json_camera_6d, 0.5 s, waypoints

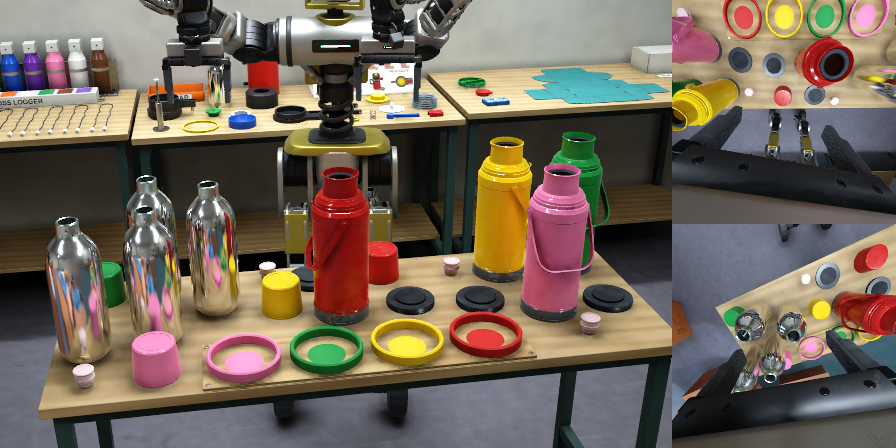R -291 -270 1804, 1 91 41, 100 -1 -1, 110. L 109 -275 1802, 1 91 41, -100 -2 8, 110. Base. Camera 973, -1 -91 -41
{"right": {"position": [-0.291, -0.270, 1.804], "rotation": [0.005, -0.414, 0.910, 1.000, -0.010, -0.010], "gripper": 0.110}, "left": {"position": [0.109, -0.275, 1.802], "rotation": [-0.085, 0.412, -0.907, -0.996, -0.023, 0.082], "gripper": 0.110}, "base": [0.000, 0.000, 0.000]}

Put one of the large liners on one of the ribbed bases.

{"right": {"position": [-0.291, -0.271, 1.806], "rotation": [0.005, -0.411, 0.911, 1.000, -0.011, -0.010], "gripper": 0.110}, "left": {"position": [0.108, -0.276, 1.803], "rotation": [-0.085, 0.411, -0.908, -0.996, -0.022, 0.083], "gripper": 0.110}, "base": [0.045, 0.003, 0.152]}
